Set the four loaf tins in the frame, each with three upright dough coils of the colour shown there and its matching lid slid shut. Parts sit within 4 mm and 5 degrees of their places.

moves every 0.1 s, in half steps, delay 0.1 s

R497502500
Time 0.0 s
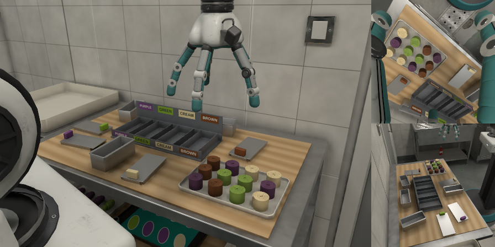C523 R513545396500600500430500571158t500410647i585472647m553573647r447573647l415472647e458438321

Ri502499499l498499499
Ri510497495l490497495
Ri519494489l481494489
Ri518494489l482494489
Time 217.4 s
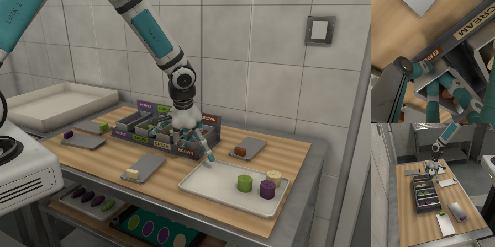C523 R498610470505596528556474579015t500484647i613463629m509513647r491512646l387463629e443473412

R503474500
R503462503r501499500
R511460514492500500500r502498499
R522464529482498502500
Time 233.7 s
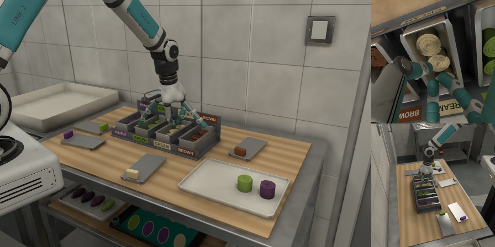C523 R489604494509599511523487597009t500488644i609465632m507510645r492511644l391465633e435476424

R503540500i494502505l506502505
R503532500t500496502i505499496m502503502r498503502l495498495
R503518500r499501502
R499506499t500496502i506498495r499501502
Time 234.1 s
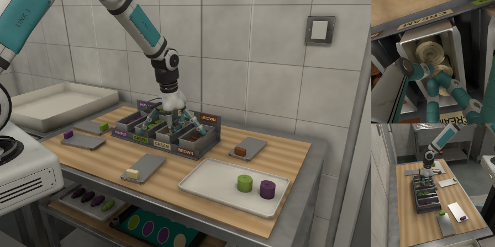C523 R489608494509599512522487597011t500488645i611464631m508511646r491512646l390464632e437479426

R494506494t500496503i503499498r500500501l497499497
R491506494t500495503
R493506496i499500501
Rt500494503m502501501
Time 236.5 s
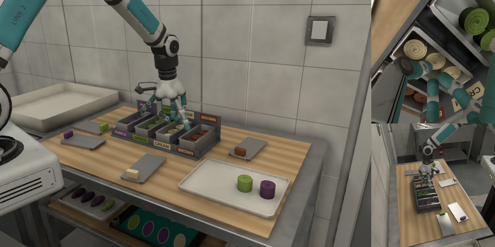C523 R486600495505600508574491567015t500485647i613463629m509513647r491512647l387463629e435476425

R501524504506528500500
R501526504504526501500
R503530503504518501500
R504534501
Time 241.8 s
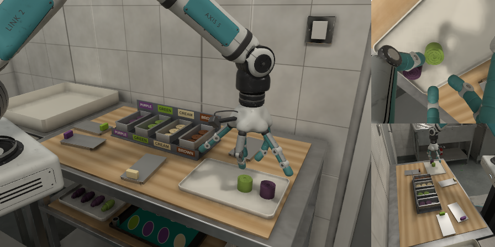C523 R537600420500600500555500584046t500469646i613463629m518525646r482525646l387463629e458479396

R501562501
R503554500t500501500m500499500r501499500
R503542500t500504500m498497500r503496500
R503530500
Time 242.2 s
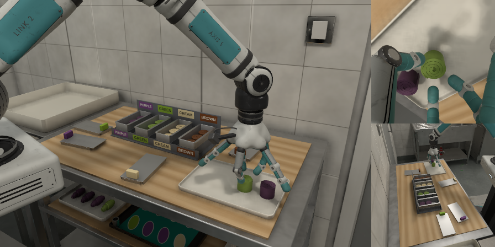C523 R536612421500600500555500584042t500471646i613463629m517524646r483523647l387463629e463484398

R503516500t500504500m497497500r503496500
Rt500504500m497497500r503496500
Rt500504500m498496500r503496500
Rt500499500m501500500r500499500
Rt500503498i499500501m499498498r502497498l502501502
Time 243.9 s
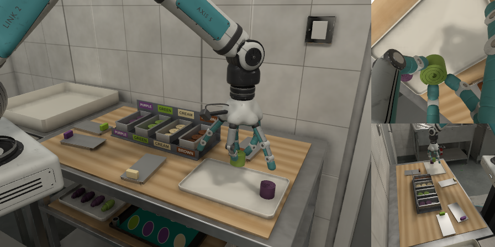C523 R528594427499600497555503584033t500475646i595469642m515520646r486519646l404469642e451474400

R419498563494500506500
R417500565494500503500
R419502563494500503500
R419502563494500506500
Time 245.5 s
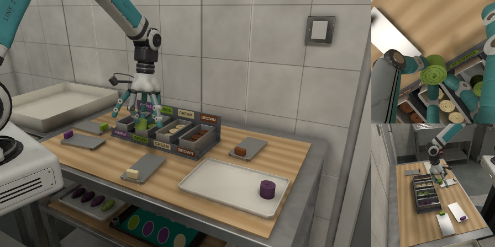C523 R461593486488597480553524581032t500476646i593470643m515520646r486519646l406470643e428475428

R515510579499500504500
R519520558499500504500
R513536532t500504498r502497498
R506542511
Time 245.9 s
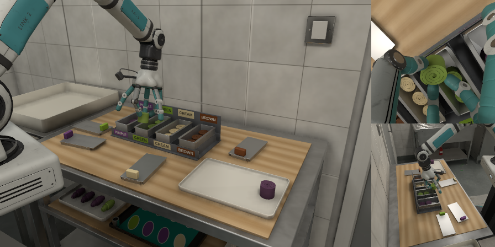C523 R463596501485596477553527581032t500476646i593470643m515520646r487519646l406470643e432485438

R503538500
R501526496
R500514497
R501504499
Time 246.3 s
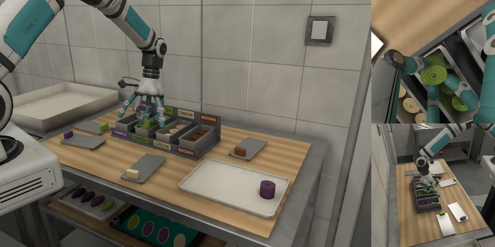C523 R463603501485596477552527581032t500476645i593470643m515520646r487519646l406470643e433487439

hold
hold
R503506497
R501508496
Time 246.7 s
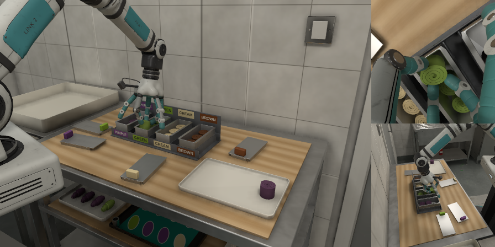C523 R462603501485596478553527581032t500476645i593470643m515520646r487519646l406470643e433487439

R501508496
R501506499t500502499m499498500r502498499
Rt500501500m500499500r501499500
Rt500499500m500501500r499500500
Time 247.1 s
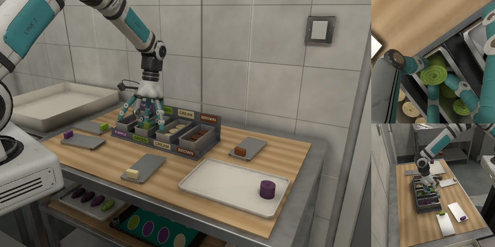C523 R462604501485596478553527581032t500476645i593470643m515520646r487519646l406470643e433487439

Rr499500500
Rt500499500m500501500r499501500
Rm501501500
R503500500
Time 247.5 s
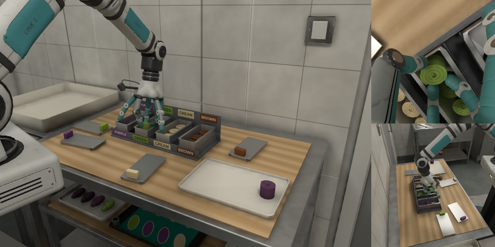C523 R462604501485596478553527581035t500474646i593470643m516522646r486520646l406470643e433487439

R503494500t500499500r499501500
R503488500
R503482500i501500499l499500499
R503478500501500499500t500498500i510497494m501501500r498502500l490497494
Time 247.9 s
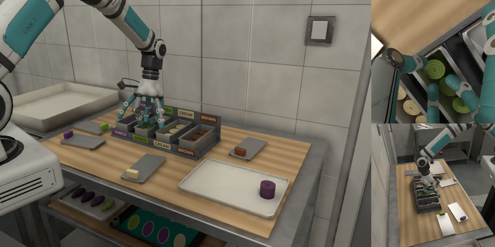C523 R462602500485596477553527581037t500474646i593470643m516522646r485521646l407470643e432486439

R507476507510500493500i512496492l488496492
R510478513520500488500i512496492r498502500l488496492
R513480515524500484500t500499501i510497493l490497493
R513484515524500484500t500499501i507498494m500501501l493498494
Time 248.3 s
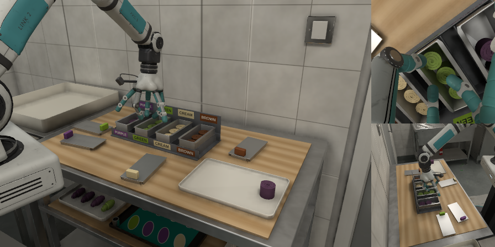C523 R464597504495599491554510583041t500471646i609465633m517523646r483523646l391465633e429480434

R513486515524500484500i505498496l495498496
R513490515522500486500
R509494508514500491500i504499496
R503500503506500497500i503499497
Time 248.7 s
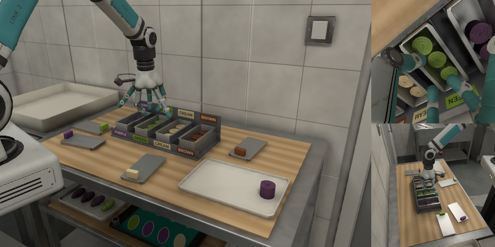C523 R466594506503600504555495584042t500471647i611464631m517524647r483523646l387463629e426475429

hold
R503502500i503499497
Rt500502500i502500498m499498500r501500501
R504506499501494496500t500506500m496495500r503497501
R506512497503488491500t500509500m495492500r505494500
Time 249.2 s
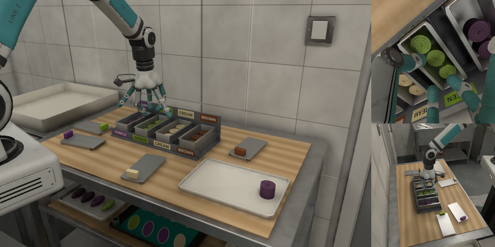C523 R466595507504600505553494584039t500473647i611464631m516522647r484523647l387463629e426475428

R504514496504486490500t500510500i502499498m494491500r506491500
R503514497504486487500t500506499m496494499r503495499
R503516497504486487500t500505500m497495499r503495500
R503516497504486487500t500502499m498498499r502498499
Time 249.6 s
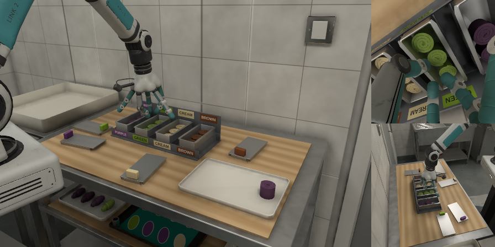C523 R466597506512599508544488589021t500482646i611464631m511514647r488516647l387463629e424474428

R504514496504486490500t500505498i499500500m497496498r503496498l503501502
R504514496504484490500t500501500i502499498m499499500r502498500l500500499
R506514497504484487500t500501499i502499498m499499499r501498499l499500500
R504514496504486487500t500499501i504499496m501501501r500501501l498499498
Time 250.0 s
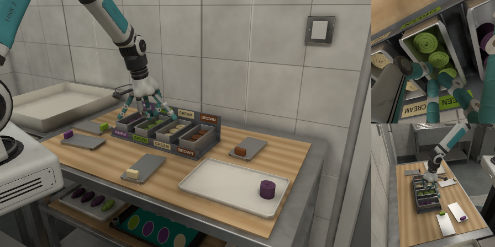C523 R467600505519597513533482593014t500486646i610464632m509512646r491513646l389464630e423473427

R504514496503486489500t500499501r500500501
R504516496504486490500i503499497r500500501
R504528499503492494500i502499498
R503538500
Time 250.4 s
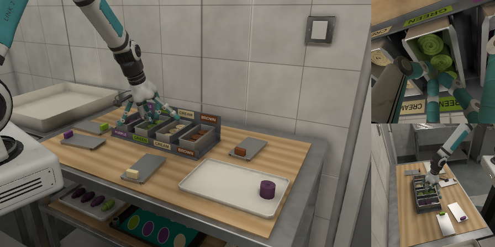C523 R467603505525595518522477595015t500484647i611464631m509512647r491513647l388463629e423473427

R503534500i503499497
R503518500
R499510499
R496506499500500500500t500497502
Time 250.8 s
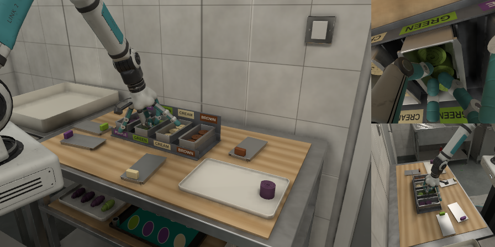C523 R467608505525595518521477595013t500487645i612464630m509512647r491513647l388463629e423475430

R493504499t500496502
R494504500
R497504500t500495502
hold
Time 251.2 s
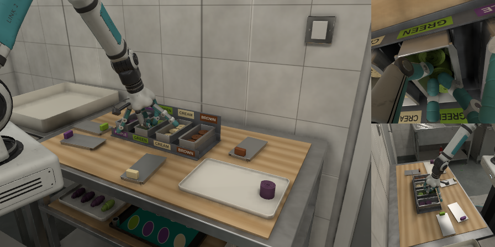C523 R466608505526595518521477595013t500486646i612463630m508512646r491513647l388463629e423475430

R501498499t500495502
R501490499
R501480499t500496502
R503472500499502501500t500501500
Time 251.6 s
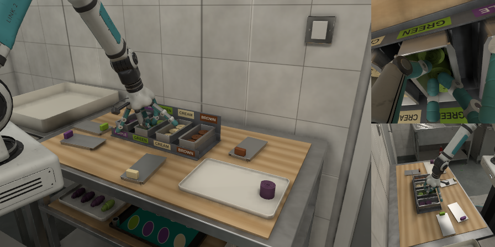C523 R465607505525595518521477595016t500482647i612463630m509512647r491513647l388463629e422473428

R506468503496512510500t500503499
R507466507495524520500
R507468507493528524500
R507470507493528524500
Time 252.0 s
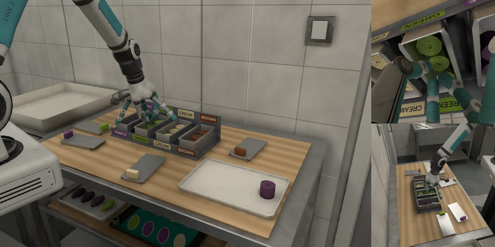C523 R466600506518598512534482592015t500484647i612463630m509512647r491513647l388463629e423473427

R507474507493528524500
R507480507492528523500
R506490503494518514500
R503498500497506506500
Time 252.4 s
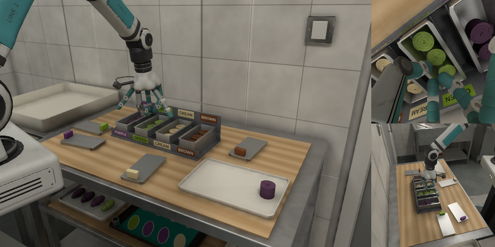C523 R466595507504600505554494584015t500484647i612463630m509512647r491513647l388463629e426475428

hold
hold
R504512501504512499500
R504522504507524499500
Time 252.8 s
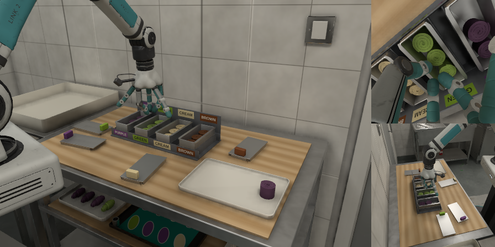C523 R466595507503600505556495583015t500484647i612463630m509512647r491513647l388463629e426475429

R503524506507530499500
R504524507510530498500
R504524507510530498500
R503524506507530499500
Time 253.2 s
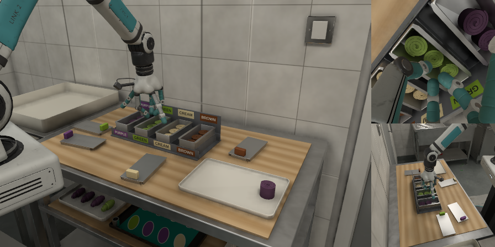C523 R466599508506599510572489568015t500484647i612463630m509512647r491513647l388463629e426476429

R501524507507530499500
R503524506508528497500
R503530503
R503534500503506500500
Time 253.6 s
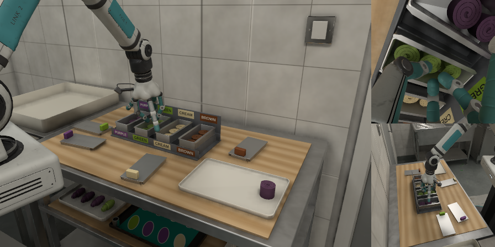C523 R466604509510599513584484551015t500484647i612463630m509512647r491513647l388463629e426477431

R503526500
R503516500
R506510500
R507506501
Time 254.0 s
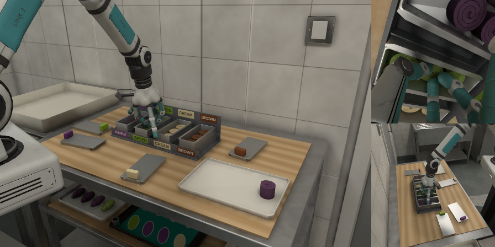C523 R466609510510598514585484550013t500487645i612463630m509512647r491513647l388463629e427479433

R510504501t500496502
R510504501
hold
hold
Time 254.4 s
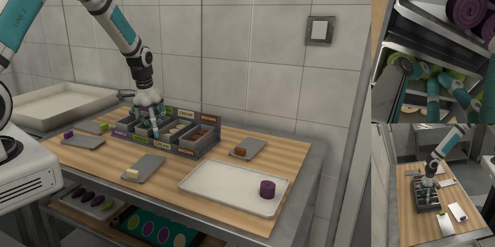C523 R468609510510598514585484550013t500485646i612463630m509512647r492511646l388463629e428479433

R503498500t500497502r498502501
R503492500
R503482500t500498501r498502501
R503472497499496501500t500501499r500501500
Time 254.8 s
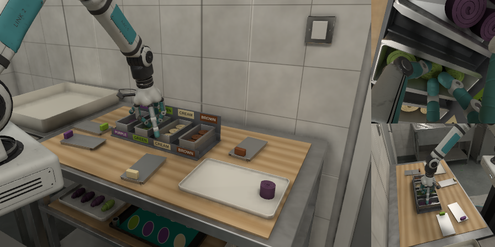C523 R468607510510598514585484550016t500483648i612463630m509512647r491512647l388463629e427478432

R501470496496486501500t500502499
R500472494493476501500
R500474494492472503500r500499500
R501476493492470503500
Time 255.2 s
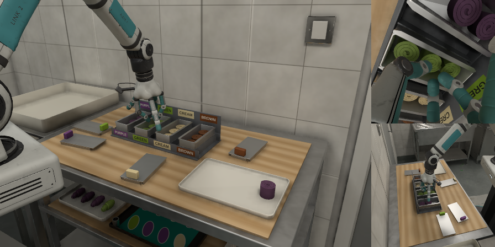C523 R467601509508599512578487561015t500484647i612463630m509512647r491513647l388463629e426476430

R501480493492470503500
R500480492492470503500
R499482493493470501500
R500486494493472501500
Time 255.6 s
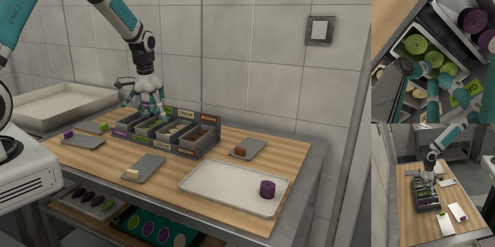C523 R466596507504600507563492577015t500484647i612463630m509512647r491512647l388463629e426475428

R501494496496482501500
hold
hold
hold
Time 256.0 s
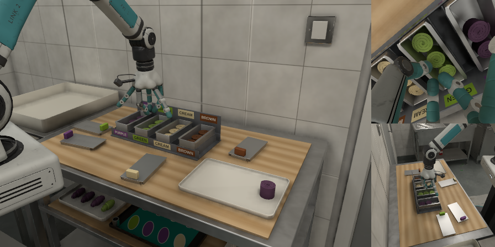C523 R466595507503600505554494584015t500484647i612463630m509512647r491512647l388463629e426475428

R518502484t500497500m502503500r498503500
R534502466499500501500t500494500m504506500r496506500
R552500447t500491500m505508500r494508500
R562500434t500489500m506509500r494509500
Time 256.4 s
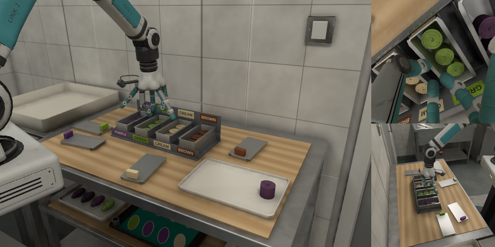C523 R472595500502600505554495584026t500479647i612463630m512517646r488517646l388463629e428474425

R570502426497500500500t500490500m506508500r494509500
R574502421r496506500
R577504419
R577502419
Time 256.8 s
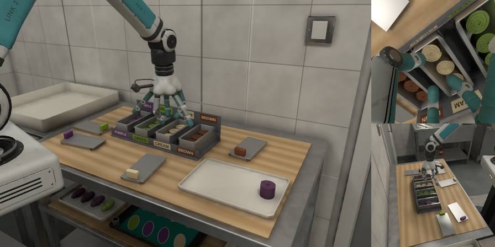C523 R487595483502600504554496584045t500469647i612463630m518525646r482525646l388463629e433472418

R576502420499502501500
R576502420
R576502420497500500500
R576502420
